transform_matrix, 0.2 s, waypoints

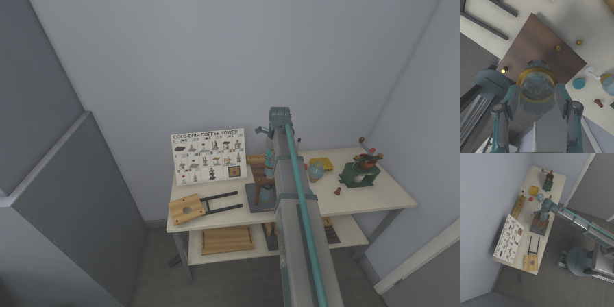R 721 -110 296, 0 0 -100, 65 -76 0, 55. Camera 40 160 921, 76 -9 -64, -11 -99 0
matrix: 0.764 0.646 -0.004 0.721 0.646 -0.764 -0.003 -0.110 -0.005 0.000 -1.000 0.296; gripper: 0.055

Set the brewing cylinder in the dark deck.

matrix: 0.764 0.646 -0.004 0.721 0.646 -0.764 -0.003 -0.111 -0.005 0.000 -1.000 0.293; gripper: 0.045
